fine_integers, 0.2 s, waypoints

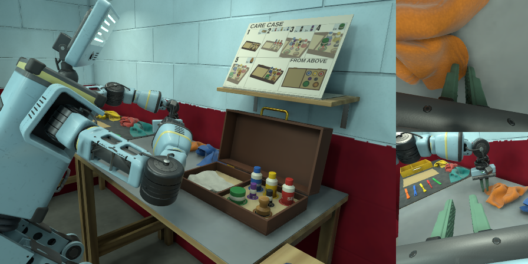R 468 -97 211, 36 92 -13, 93 -37 0, 24. L 688 202 14, 1 0 -100, -88 47 -1, 12. Base. Camera -90 -1109 477, 57 78 -25, 81 -58 3
46827,-9748,21073,-15965,-10885,-13967,2365,68834,20160,1369,-16061,26914,-77,1172,0,0,0

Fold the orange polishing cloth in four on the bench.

46856,-9737,21066,-15965,-10887,-13968,2365,68835,20161,1269,-16075,26914,-84,873,0,3,2
